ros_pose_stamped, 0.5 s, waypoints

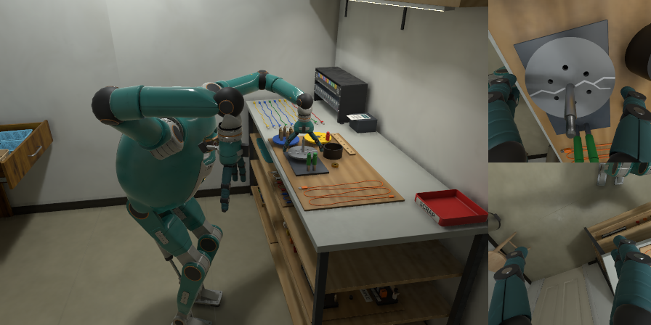R 367 -485 296, 0 0 -100, 0 100 0, 126, tips 0 -75 146, 12 74 147, -12 74 147. L 491 313 61, 1 0 -100, 100 9 1, 126, tips 0 86 139, 12 -84 140, -12 -84 141. Base. Camera 592 -1274 785, -21 87 -45, 97 22 -2
right_pose: {position: {x: 0.3673, y: -0.4850, z: 0.2960}, orientation: {x: 0.000, y: 1.000, z: 0.000, w: 0.000}}
right_gripper: {position: 0.1261}
right_thumb: {thumb_x: 0.0000, thumb_y: -0.0749, thumb_z: 0.1456}
right_index: {index_x: 0.0115, index_y: 0.0736, index_z: 0.1467}
right_middle: {middle_x: -0.0115, middle_y: 0.0736, middle_z: 0.1467}
left_pose: {position: {x: 0.4908, y: 0.3132, z: 0.0613}, orientation: {x: 0.675, y: 0.738, z: 0.002, w: 0.003}}
left_gripper: {position: 0.1261}
left_thumb: {thumb_x: 0.0000, thumb_y: 0.0862, thumb_z: 0.1389}
left_index: {index_x: 0.0115, index_y: -0.0840, index_z: 0.1404}
left_middle: {middle_x: -0.0115, middle_y: -0.0845, middle_z: 0.1407}
base: {forward: 0.0000, left: 0.0000, turn_left: 0.000}

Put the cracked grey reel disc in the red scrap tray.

right_pose: {position: {x: 0.3672, y: -0.4850, z: 0.2959}, orientation: {x: 0.000, y: 1.000, z: 0.000, w: 0.000}}
left_pose: {position: {x: 0.4908, y: 0.3132, z: 0.0535}, orientation: {x: 0.675, y: 0.738, z: 0.003, w: 0.003}}
left_thumb: {thumb_x: 0.0000, thumb_y: 0.0852, thumb_z: 0.1390}
left_index: {index_x: 0.0115, index_y: -0.0844, index_z: 0.1402}
left_middle: {middle_x: -0.0115, middle_y: -0.0849, middle_z: 0.1405}
base: {forward: 0.0000, left: 0.0002, turn_left: 0.000}
